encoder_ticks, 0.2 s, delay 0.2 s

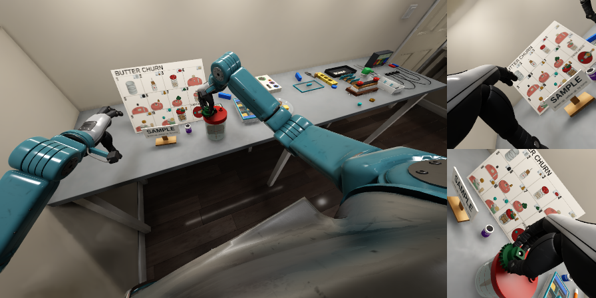R joints 55 24 -31 84 33 -83 17, 610 -210 181, 0 0 -100, 98 18 0, 22, tips 15 27 125, 24 64 126, 6 65 125. L joints 44 33 -43 113 17 -62 38, 569 120 212, 44 -14 -89, -84 27 -46, 96, tips 16 25 116, 21 -119 116, 4 -119 117. Torso joints 399. Base. Head -27 51. Camera 108 -34 569, 56 -28 -78, -45 -89 0
2673,2318,1698,3005,2426,1100,2237,22,15,27,125,24,64,126,6,65,125,2553,2421,1559,3331,2246,1340,2482,96,16,25,116,21,-119,116,4,-119,117,399,0,0,2048,1746,2633

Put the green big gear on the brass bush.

2656,2316,1694,2992,2419,1125,2232,8,17,41,121,23,56,124,6,61,124,2555,2419,1558,3326,2246,1341,2480,96,15,26,115,21,-120,116,4,-119,117,399,0,0,2048,1746,2633
